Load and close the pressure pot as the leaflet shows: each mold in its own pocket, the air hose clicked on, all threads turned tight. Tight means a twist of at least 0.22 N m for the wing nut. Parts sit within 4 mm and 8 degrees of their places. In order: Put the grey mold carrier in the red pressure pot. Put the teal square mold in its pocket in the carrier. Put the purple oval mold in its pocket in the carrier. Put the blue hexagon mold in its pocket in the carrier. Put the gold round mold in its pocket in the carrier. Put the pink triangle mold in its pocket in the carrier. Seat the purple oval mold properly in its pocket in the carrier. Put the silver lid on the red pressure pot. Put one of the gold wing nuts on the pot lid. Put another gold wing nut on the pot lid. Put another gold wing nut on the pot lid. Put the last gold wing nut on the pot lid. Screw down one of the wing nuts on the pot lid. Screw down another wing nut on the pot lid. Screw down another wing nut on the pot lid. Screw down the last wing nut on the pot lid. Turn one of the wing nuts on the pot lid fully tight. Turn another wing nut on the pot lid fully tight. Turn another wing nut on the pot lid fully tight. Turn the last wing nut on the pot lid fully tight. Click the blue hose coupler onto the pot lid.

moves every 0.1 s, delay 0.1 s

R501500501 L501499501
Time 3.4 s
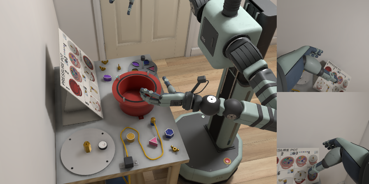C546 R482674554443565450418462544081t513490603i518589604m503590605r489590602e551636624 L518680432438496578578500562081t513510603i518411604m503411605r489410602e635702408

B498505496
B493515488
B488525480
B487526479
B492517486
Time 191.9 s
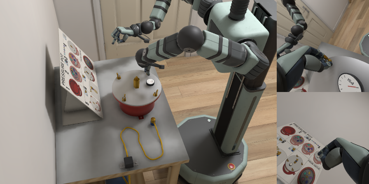C546 R471726554432557455444419483000t518537568i514540605m505536563r491534556e547687631 L514743519499600501490501400011t522473605i518444606m505453603r492465549e550649457

hold
L504499499500500500500t494493498i501508498
L506500499499485499500t497497499i500503499
L509501498499468498500t500501500i500499500r500500501
L510500498499471498500m500499500
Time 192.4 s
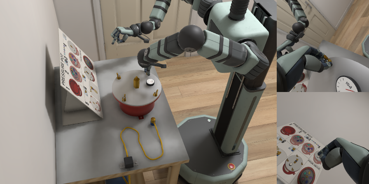C546 R470726554432557455444419483000t518537568i514540605m505536563r491534556e547687631 L514743519499600501505501400012t520473605i518444606m505453603r492464547e550648457

L508500498500486499500i500498500m500498500
Lt501501500
L505500499t500503500i500497500m500499499
L505490498t498506500i501494500m500494500r500501501
L505477495t495506500i502495499m500491501r500501504
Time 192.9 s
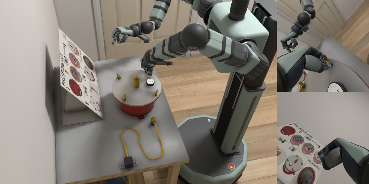C546 R471726554432557455444419483000t518537568i514540605m505536563r491534556e547687631 L515743519500600501524501403018t522475605i517441606m505449604r492464548e552646455

L506466481499497499500t493504500m501491501r500501505
L508463463499494500500t494502500i502501499m500496501r500501505
L509473448500492500500t496501500i501503500r500501504
L512489440500491500500i501504500
L513504441500491500500t498500500e524500459
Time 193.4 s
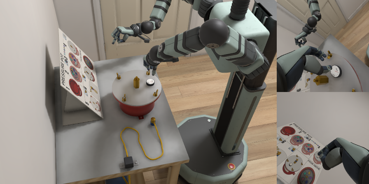C546 R471726554431557455444419483000t518537568i514540605m505536563r491534556e547687631 L519729502500600500532500405028t514480605i520438605m505440605r492466555e564635445

L512514448500493500500i500502500
L509520464500496499500
L505520481499498499500
L502514493499499500500
hold
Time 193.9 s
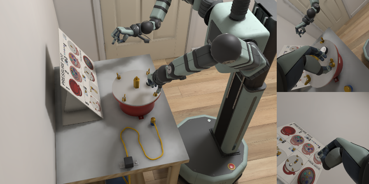C546 R471726554432557455444419483000t518537568i514540605m505536563r491534556e547687631 L523737483500600500541500409027t513480605i520441605m505441605r492466555e571638430

hold
L502499500
hold
L500505500500499500500
L499511501500498500500
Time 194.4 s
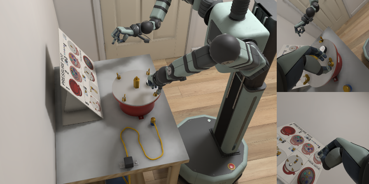C546 R471726554432557455444419483000t518537568i514540605m505536563r491534556e547687631 L523737483500600500541500409027t513480605i520441605m505441605r492466555e571638429

L500514501
L501513501
L501508500
hold
L501500499
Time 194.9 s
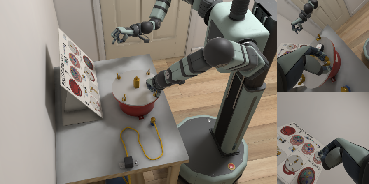C546 R471726554432557455444419483000t518537568i514540605m505536563r491534556e547687631 L523743484500600500543500410027t513480605i520441605m505441605r492466555e567642430

hold
Lt500499500i500501500
L501499500500506500500t500495500i500504500m500504500
L501499500501514500500i500505500
L502500500501519500500t500495500i500505500m500504500
L502500499500520500500t500496500i500504500m500505500
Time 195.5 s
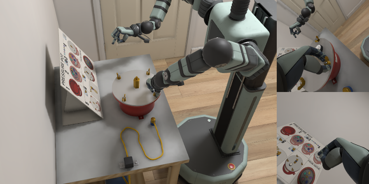C546 R471726554432557455444419483000t518537568i514540605m505536563r491534556e547687631 L523743484500600500531500405019t513476605i520445605m505444605r492466555e566642430

L501499499500520500500t500491498i499504499m500503499
L501500499500520500500t502475490i498512496m500510496r500500498
L502500499500519500500t504465481i497519492m500514492
L503500500500520500500t503471485i498518493m500510495r500500497
L503499501500520500500t502473487i499518493m499508496
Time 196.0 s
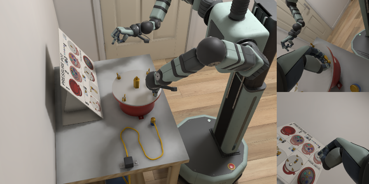C546 R471726554432557455444419483000t518537568i514540605m505536563r491534556e547687631 L523743483500600500496500400010t515471604i518446605m506451603r492466554e562644434

L504499501500520500500t500476489i499517494r500500498
L505499501500520500500t498478490i499515495m499506497r500500498
L505499500500520499500t497481492i499513496m500499501r500500498
L505499500500521499500t498484494i500511497r500500498
L505499500500520499500t498487495i501510497m501496502r500500498
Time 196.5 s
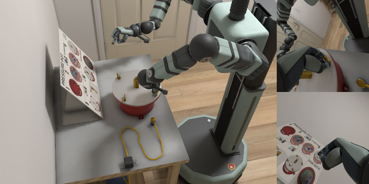C546 R470726554432557455444419483000t518537568i514540605m505536563r491534556e547687631 L522743483500600500462500408008t517471604i518445606m504456601r492466550e558645440

L505499500500516500500t497489497i501509498m501496502r500499498
L505499499500511500500t495490497i501508498
L505500498500507499500t494490497m500498501r500499499
L505500498500506499500t493489497
L505500498500506499500i502509498r500499499
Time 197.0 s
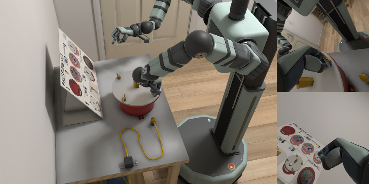C546 R471726554432557455444419483000t518537568i514540605m505536563r491534556e547687631 L522743484500600500443500418012t520473604i518445606m505452603r492465548e555646445

L505500497499506500500t493486496i501510498m500501500
L505500497499506499500t493487496
L505500497500506499500t492488496i501509497
L505500498500506499500t491491497i502508498m500499501
L505500497500506500500t491493498i502507498m500498501
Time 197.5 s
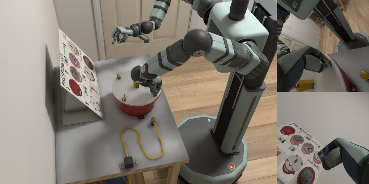C546 R471726554432557455444419483000t518537568i514540605m505536563r491534556e547687631 L522743484500600501436500423011t520472604i517445606m505452603r492464547e554646448

L505500497499507500500t491494498r500500501
L505500497499507499500t491495498m500498500
L505500497499506499500r500500502
L505500497500506499500t494493498m501500500
L505500496500506499500t494488497i502509498m500502500
